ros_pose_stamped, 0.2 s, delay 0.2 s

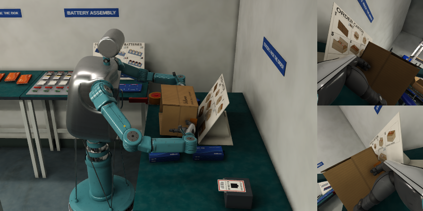R 500 -235 120, -58 79 -21, 79 61 8, 96, tips 16 -12 123, 20 105 124, 4 106 125. L 511 148 120, -62 -75 -21, -76 65 -8, 96, tips 16 12 123, 20 -101 125, 4 -103 126. Base. Camera 352 -1875 1066, 2 89 -45, 100 -3 -1
right_pose: {position: {x: 0.4999, y: -0.2349, z: 0.1200}, orientation: {x: -0.323, y: -0.709, z: -0.304, w: 0.549}}
right_gripper: {position: 0.0960}
right_thumb: {thumb_x: 0.0155, thumb_y: -0.0123, thumb_z: 0.1229}
right_index: {index_x: 0.0202, index_y: 0.1052, index_z: 0.1243}
right_middle: {middle_x: 0.0035, middle_y: 0.1062, middle_z: 0.1252}
left_pose: {position: {x: 0.5109, y: 0.1482, z: 0.1205}, orientation: {x: 0.302, y: -0.718, z: 0.290, w: 0.556}}
left_gripper: {position: 0.0960}
left_thumb: {thumb_x: 0.0157, thumb_y: 0.0118, thumb_z: 0.1228}
left_index: {index_x: 0.0199, index_y: -0.1006, index_z: 0.1248}
left_middle: {middle_x: 0.0036, middle_y: -0.1029, middle_z: 0.1264}
base: {forward: 0.0000, left: 0.0000, turn_left: 0.000}

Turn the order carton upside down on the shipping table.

right_pose: {position: {x: 0.4817, y: -0.2378, z: 0.1527}, orientation: {x: -0.277, y: -0.752, z: -0.296, w: 0.519}}
right_thumb: {thumb_x: 0.0154, thumb_y: -0.0121, thumb_z: 0.1233}
right_index: {index_x: 0.0223, index_y: 0.1136, index_z: 0.1212}
right_middle: {middle_x: 0.0041, middle_y: 0.1102, middle_z: 0.1249}
left_pose: {position: {x: 0.4796, y: 0.1380, z: 0.1528}, orientation: {x: 0.282, y: -0.750, z: 0.299, w: 0.519}}
left_thumb: {thumb_x: 0.0156, thumb_y: 0.0119, thumb_z: 0.1228}
left_index: {index_x: 0.0210, index_y: -0.0986, index_z: 0.1262}
left_middle: {middle_x: 0.0047, middle_y: -0.1099, middle_z: 0.1246}
base: {forward: -0.0001, left: -0.0001, turn_left: 0.000}
